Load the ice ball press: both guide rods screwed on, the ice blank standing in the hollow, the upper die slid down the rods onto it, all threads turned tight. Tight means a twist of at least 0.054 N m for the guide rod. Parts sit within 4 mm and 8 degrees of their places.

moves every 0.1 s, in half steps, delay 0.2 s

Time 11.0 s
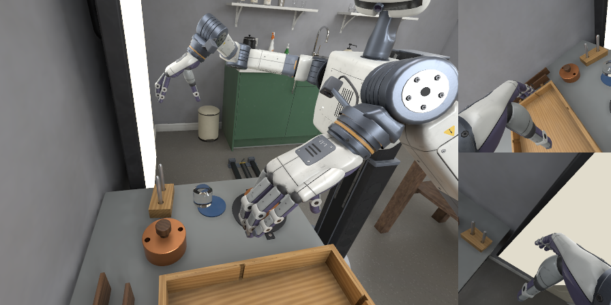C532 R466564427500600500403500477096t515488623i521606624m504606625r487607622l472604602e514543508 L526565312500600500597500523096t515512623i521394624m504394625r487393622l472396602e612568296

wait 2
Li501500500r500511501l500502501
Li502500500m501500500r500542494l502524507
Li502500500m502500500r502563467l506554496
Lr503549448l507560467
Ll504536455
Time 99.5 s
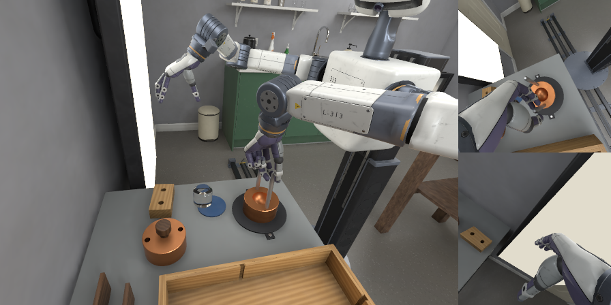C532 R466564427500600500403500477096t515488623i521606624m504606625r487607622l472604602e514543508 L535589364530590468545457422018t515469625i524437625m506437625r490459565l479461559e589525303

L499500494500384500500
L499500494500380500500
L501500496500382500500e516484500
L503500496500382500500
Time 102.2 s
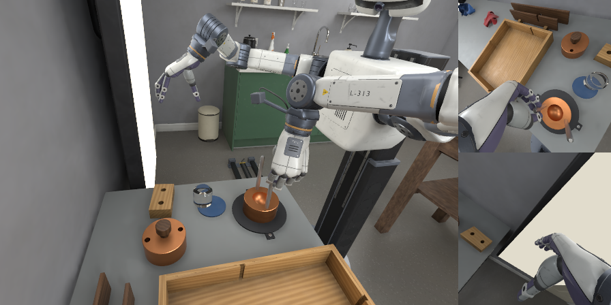C532 R466564427500600500403500477096t515488623i521606624m504606625r487607622l472604602e514543508 L536589364502590543526458587009t515465625i524442626m506440626r490460566l479461559e595516304

L495500505502596500500r500500497l501499497e517520488
L495500505500610500500i499507497m500509496r500500497
L495498507500616500500t500486495r500500497l500500498
L495500509502616500500t500485494i498508497r500500497l500500498e497516496
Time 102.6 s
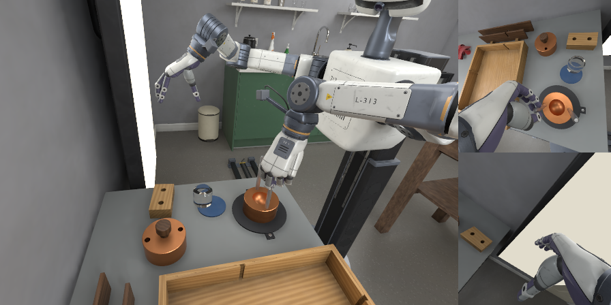C532 R466564427500600500403500477096t515488623i521606624m504606625r487607622l472604602e514543508 L536589364522590537563458565007t516463624i524442626m506441625r490460563l479461556e597519302

L497500508502620500500t501483493i498509497m500510495r500500497l500500498e488510502
L499498510502618500500t500484494i498507497m500509496l500499498e482510502
L501498510502618498500t500487496i499507498m500508497r500499498l500499498e473512506
L503498510502618498500e467512508
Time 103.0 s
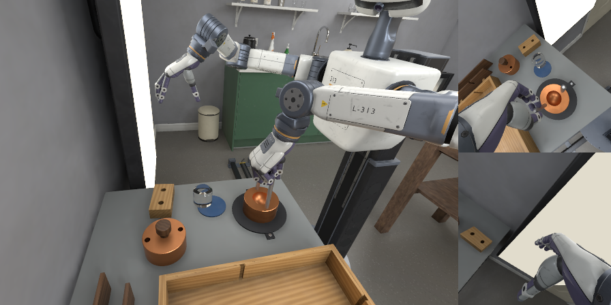C532 R466564426500600500403500477096t515488623i521606624m504606625r487607622l472604602e514543508 L536589364542590508591458498007t516463624i524442625m506441625r490460559l479460554e597522301

L505498509500620498500t500485494m500509496l500499499e463510511
L507500507500618500500t500482493i498508497m499510495r499499499l500499499e463508513
L509500507500616498500i498509497m499511495e462508515
L509498505500618498500t501482493r500499499e464508515
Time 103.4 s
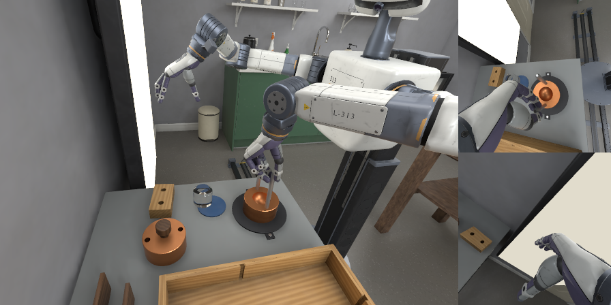C532 R465564427500600500403500477096t515488623i521606624m504606625r487607622l472604602e514543508 L535589364535590474559457431007t516463624i524442625m506440626r490459557l478459552e590525303

L508498503500618498500t501488496i499506498m501507497r500499499e464506517
L508498501500618498500t501486495m501508497r500498499e470504514
L510498499500618498500m500507497e474502514
L510500497500618498500t500485494i498508497m500508496e479502511
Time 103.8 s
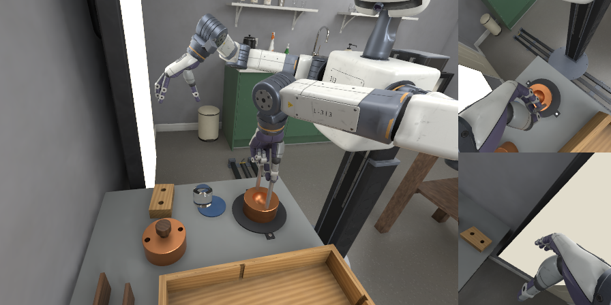C532 R465564427500600500403500477096t515488623i521606624m504606625r487607622l472604602e514543508 L535589364505590457489458410006t515463624i524443625m506442625r490458556l478458551e583526306

L509500495498618500500t500483494m500509496e483502510
L507498495498616500500t500485494m500508496e491500505
L505498493498618500500t501483493m500509496e496506501
L505498491498614500500t501482493i497509497
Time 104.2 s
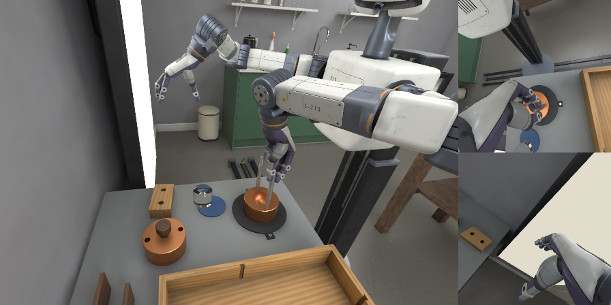C532 R465564427500600500403500477096t515488623i521606624m504606625r487607622l472604602e514543508 L535589364471590468426458448006t516463624i525443625m506442625r490457556l478458551e579527308

L503498492498596500500t500488496i498506498m500507498e506500497
L501498494498572500500
L499498496498540500500t500485495i498507497m500507497
Lt500487496i498506498m500506497
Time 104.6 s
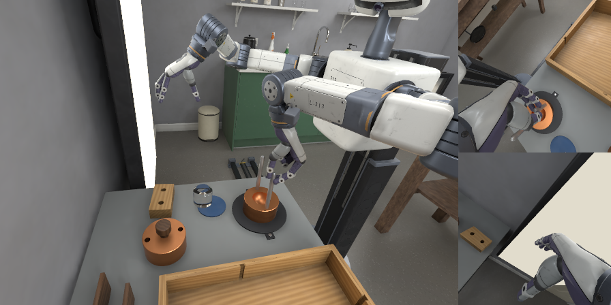C532 R466564427500600500403500477096t515488623i521606624m504606625r487607622l472604602e514543508 L536589364457590497411458516006t516463624i524443625m506442625r490457556l478458551e579528307

Lt500486495i498507498
Lt500484494i498508497m500507496
Lt500483493i498509496m500508496
Lt500491497i499505498m500504498
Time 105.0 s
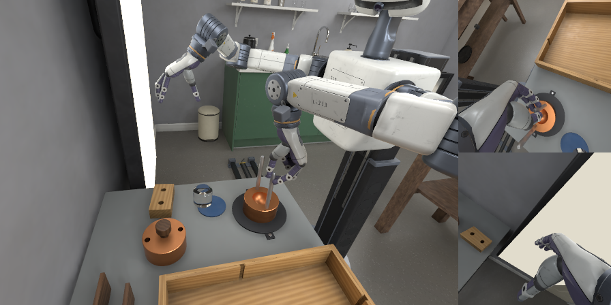C532 R466564427500600500403500477096t515488623i521606624m504606625r487607622l472604602e514543508 L536589364458590504415459532006t516463624i524442626m506442625r490457556l478458551e579528307

L500498498500496502500t500501500i500500501m500500501
L500500500500490502500t500503500i500498500m500498500
L500500500500480500500t500504500i500496500m500496500
L500500502500462500500t500504500i500496500m500495500
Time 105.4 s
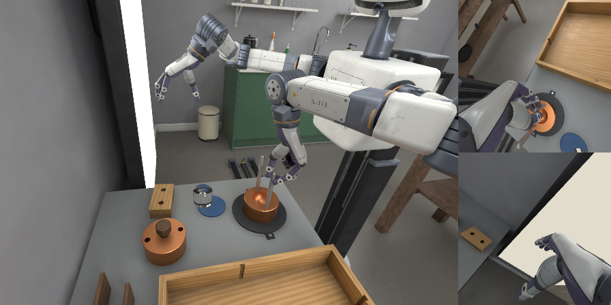C532 R466564427500600500403500477096t515488623i521606624m504606625r487607622l472604602e514543508 L536589364457590504414458530008t516464624i524441626m505441626r490457556l478458551e579528307

L499500504500438500500i500496500m500497500
L499500506500414502500i500498500m501499500r500501502l500501501e495496505
L497500506500396502500t500501500r500502506l501502505
L497500504500386500500r500502504l500501504e504492499
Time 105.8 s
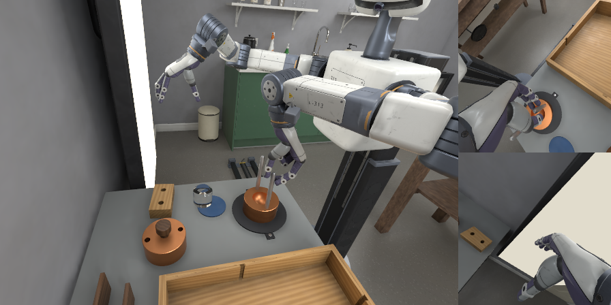C532 R466564427500600500403500477096t515488623i521606624m504606625r487607622l472604602e514543508 L536589364458590489409458500017t515469624i524437626m505437625r490457556l478458551e578528308

L494500503502382500500r500502506l501502504
L494500503500382500500r500501505l501502503e517494492
L494500503500380500500l501501503
L494500501500378502500r500500502e528494486
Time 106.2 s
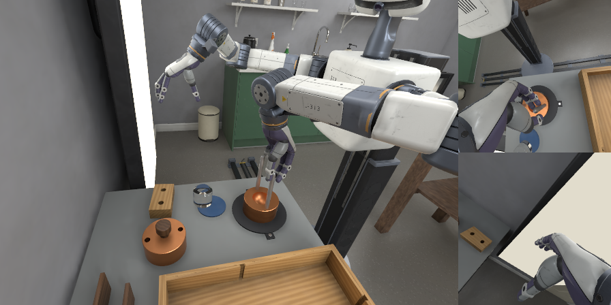C532 R466564427500600500403500477096t515488623i521606624m504606625r487607622l472604602e514543508 L535589364479590462437458435018t515469624i524436626m506437625r490460563l479461556e579527308

L494500497500380502500
L494500497500380500500r500500501l500499501e536492483
L496500497500382500500
L496500497500380500500
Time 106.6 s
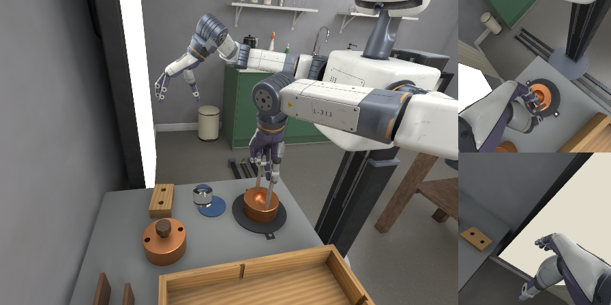C532 R466564427500600500403500477096t515488623i521606624m504606625r487607622l472604602e514543508 L536589364515590459509457410018t515469624i524436626m506437625r490460565l479461558e584526305

L497500494498380502500e541488487
L497500492498378500500
L499498494500380500500
L501500494500380500500e527486494
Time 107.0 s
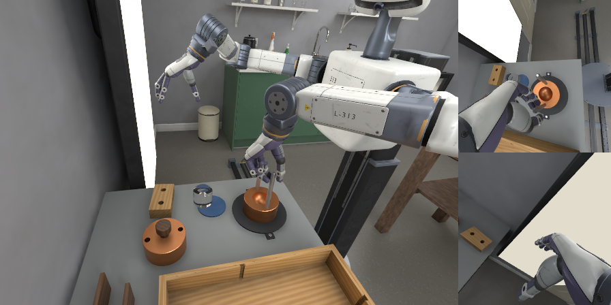C532 R466564427500600500403500477096t515488623i521606624m504606625r487607622l472604602e514543508 L536589364540590483574457447018t515469624i524436626m506437625r490460566l479461559e592525302

L501500494500380502500
L503500496498378500500
L505500495500380500500e501478508
L505500495500378500500
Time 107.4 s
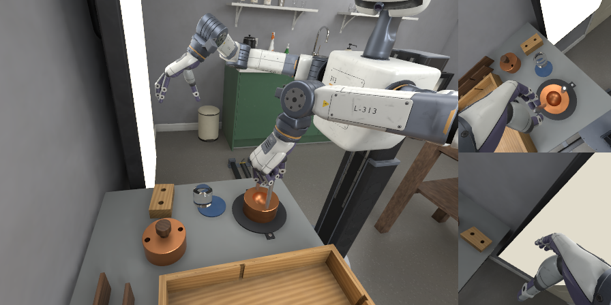C532 R466564427500600500403500477096t515488623i521606624m504606625r487607622l472604602e514543508 L536589364538590519588458521018t515469624i524436626m506437625r490460566l479461559e597522301

L504498497500380500500
L504500499500390500500e475472522
L504500499498408500500
L504500499498440500500
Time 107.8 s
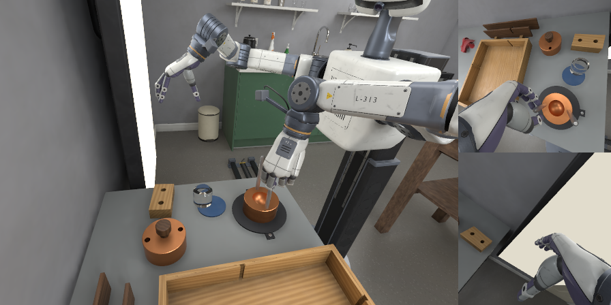C532 R466564427500600500403500477096t515488623i521606624m504606625r487607622l472604602e514543508 L536589364511590542543458580018t515469624i524436626m506437625r490460566l479461559e597518303

L502500502500472500500
hold
hold
hold
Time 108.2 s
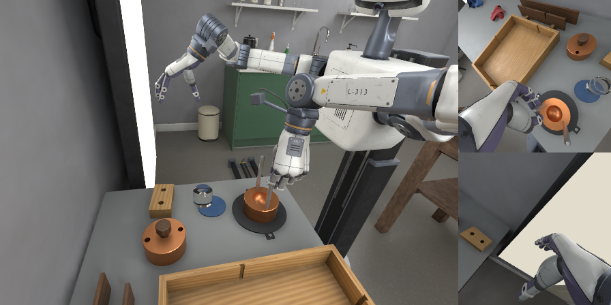C532 R466564427500600500403500477096t515488623i521606624m504606625r487607622l472604602e514543508 L536589364495590542512459590018t515469624i524436626m506437625r490460566l479461559e593514306

Lt500496500i500506500m500505500
L500500500500502500500
L500500500500504500500t500496500i500507499m500503499
L500500500500510500500t499496500i500507499m500500499
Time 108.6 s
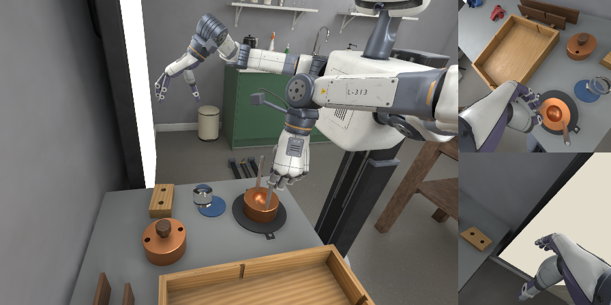C532 R466564427500600500403500477096t515488623i521606624m504606625r487607622l472604602e514543508 L536589364495590542512458590014t516467624i524439626m506438626r490460566l479461559e593514306

L498500502500522500500t499499500i500501499
L498500502500536500500t500495498i499503499m500505499r500500499
L496500501502558500500t501490496i498506498m500507498r500500497l500500497
L494500501502578500500t501486495i498509497m500509497l501500497e519516487
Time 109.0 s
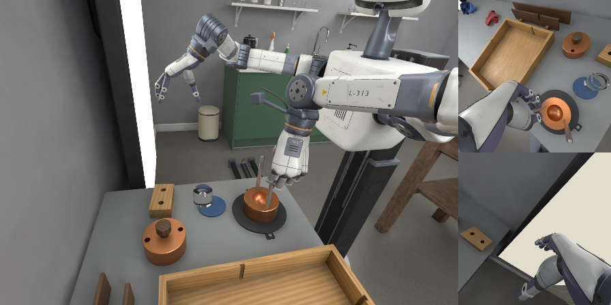C532 R466564427500600500403500477096t515488623i521606624m504606625r487607622l472604602e514543508 L536589364500591542522459588009t515465624i524442626m506439625r490460566l479461559e594515305

L494500503500600500500t501485494i498510496m499510496r500500497
L495500507500612500500t501483493r500500497l501499498
L495500507502618500500t501485494i498508497r500500497l500500498e507522491
L497500506502620500500t501484494i498508497m500510496r500500497l500500498
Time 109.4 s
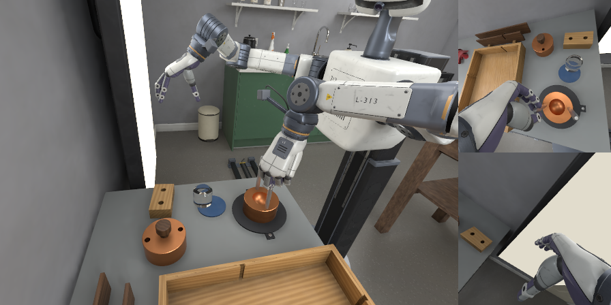C532 R466564427500600500403500477096t515488623i521606624m504606625r487607622l472604602e514543508 L536589364524590535567458561006t516464623i524444625m506440625r490460563l479461556e597518302

L499500508502620500500r500500497l500500498
L499500508502620500500l500499498e478514505
L501500508502620498500r500499498l500499498e473510508
L503500508500622498500e469510508
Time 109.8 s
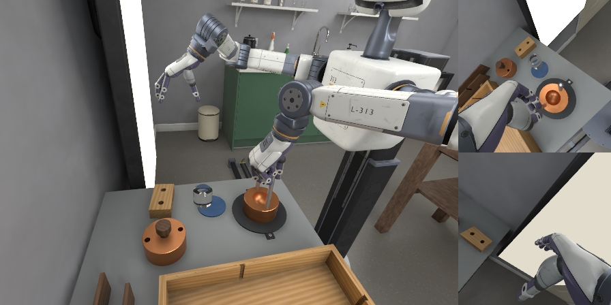C532 R466564427500600500403500477096t515488623i521606624m504606625r487607622l472604602e514543508 L536589364543590505590458490006t516463623i524444625m505441625r490460559l479460553e597523301

L505500507500620500500e465512511
L507500507500620500500t499483494r499499499l500499499e463508513
L507498505502620498500e460508515
L508500503500620498500
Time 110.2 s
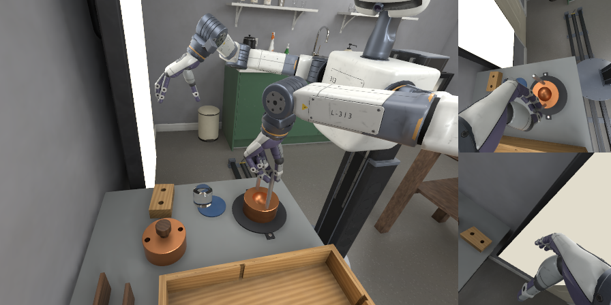C532 R465564427500600500403500477096t515488623i521606624m504606625r487607622l472604602e514543508 L535589364532590471552458426006t516463623i524444625m505441625r490459557l479459552e590525303

L508500503500622498500r500499499e464506517
L508500501500620498500e468502516
L508500499498618498500e470504516
L508500497498618500500t499486495i498506498m501508496r500499499e479502511
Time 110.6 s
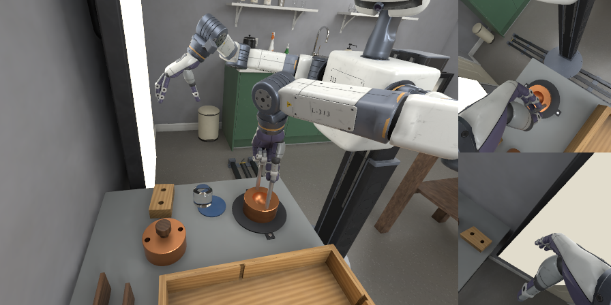C532 R466564427500600500403500477096t515488623i521606624m504606625r487607622l472604602e514543508 L536589364499590457478458412006t516464624i524444625m505441625r490458556l478458551e583526306

L507500495498620500500t499484494i498507498m501509496e483502510
L505500493500622498500t499486495i498506498m500508496e491500505
L505500493498620498500t501484494i498508497m500509496
L503500492498616500500t501483493i498509496
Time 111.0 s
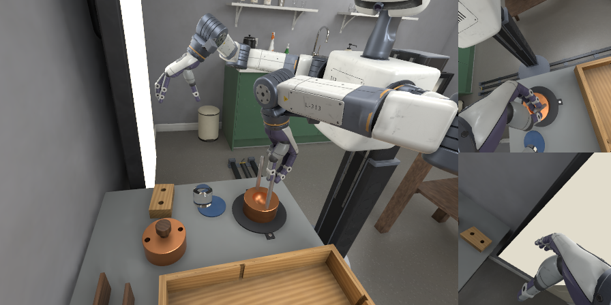C532 R466564427500600500403500477096t515488623i521606624m504606625r487607622l472604602e514543508 L536589364467590472419458459006t516464624i524444625m506441625r490457556l478458551e579527308

L501500494498598500500t501486495i498507497m500508496e505504495
L499498496500572500500
L499498496500540500500
Li498508497
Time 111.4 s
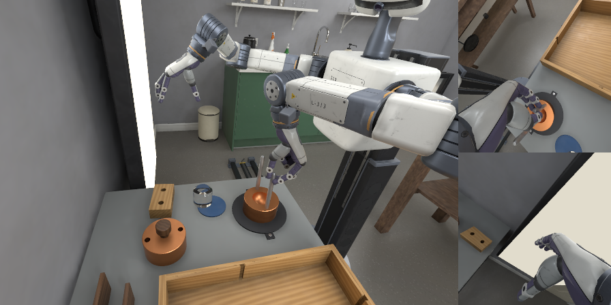C532 R466564427500600500403500477096t515488623i521606624m504606625r487607622l472604602e514543508 L536589364457590502413458525006t516464624i524444625m505441625r490457556l478458551e579528307

L500498500498502500500
Lt500484494i498509497m500509496
hold
Lt500483494
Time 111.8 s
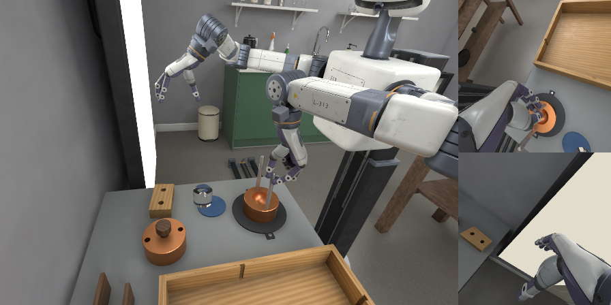C532 R466564427500600500403500477096t515488623i521606624m504606625r487607622l472604602e514543508 L536589364458591507416459535006t516463624i524444625m505441625r490457556l478458551e580529307

Lm501510496
L500498500500500502500
hold
hold
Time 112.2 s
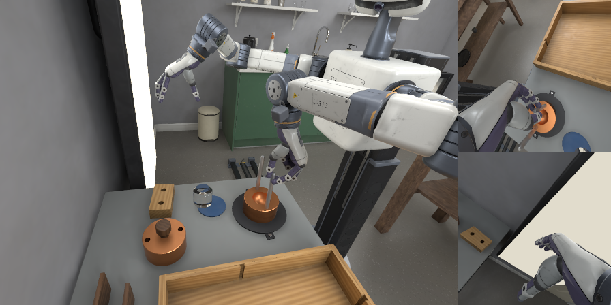C532 R466564427500600500403500477096t515488623i521606624m504606625r487607622l472604602e514543508 L536589364458591506416459535006t516463624i524444625m505441625r490457556l478458551e580529307

L500498500500498502500t501485494i498508497m500509496r500500501
L500498500500494502500t500493497i499502498m500504497r500501504l501502502
L500498500500486502500t499503500i500496500m501498499r500502509l500501504
L500498500500472500500t499506501i500493500m501496500r500501506l500502505
L500498502498450500500t499507501i500494500m501496500r500500502e493490507
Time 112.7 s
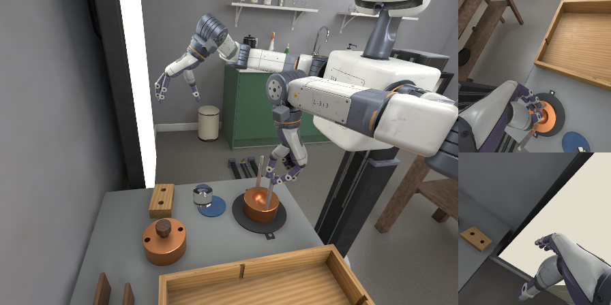C532 R466564427500600500403500477096t515488623i521606624m504606625r487607622l472604602e514543508 L536589364458590506416458534007t516463624i524443625m506441625r490458557l478459552e580529307

L501500504498428500500i500496500r500500502l500500502
L499500506500408500500t500501500i500499500m500499500l501500502
L497500506500394502500e498498502
L495500505500388502500m500501500r500501501l500500502
